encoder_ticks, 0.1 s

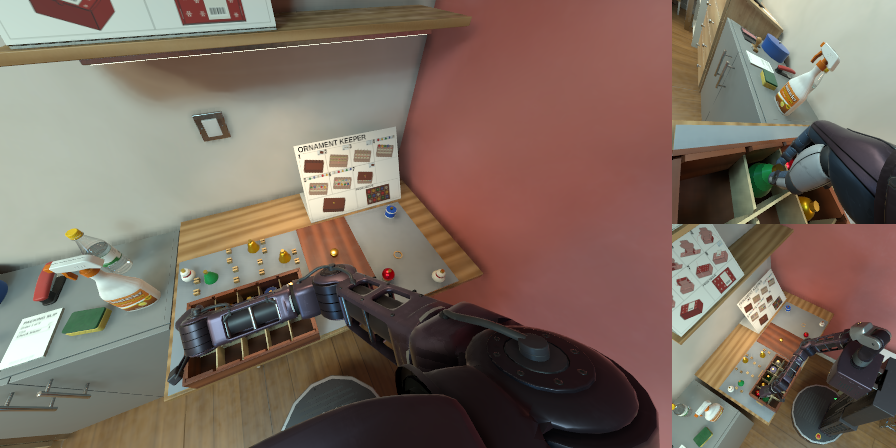R joints 47 -8 -92 81 14 -63 58, 385 245 87, 4 3 -100, 76 65 5, 1, tips 13 29 105, 13 49 106, 6 37 57, -8 35 51, -18 34 46. Torso joints 828. Base. Head -20 50. Camera 123 -27 705, 60 -22 -77, -34 -94 0
2579,1961,1005,2964,2205,1326,2709,1,13,29,105,13,49,106,6,37,57,-8,35,51,-18,34,46,828,0,0,2048,1820,2618

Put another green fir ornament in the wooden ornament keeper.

2576,1957,985,2934,2199,1356,2724,0,14,36,103,14,43,104,6,37,57,-8,35,51,-18,34,46,827,0,0,2048,1820,2618
